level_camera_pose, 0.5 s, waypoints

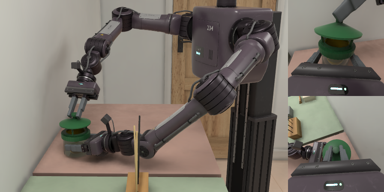R -240 409 1163, -21 70 -68, -95 0 30, 22. L -236 513 1162, -89 17 42, 43 0 90, 89. Base. Camera 1406, 0 28 96, 100 0 0
R440602541479570432405500530022 L441628541411517542543500590089 B500500500

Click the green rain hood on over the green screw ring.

R440608542479573435405500530012 L441628541411517542543500590083
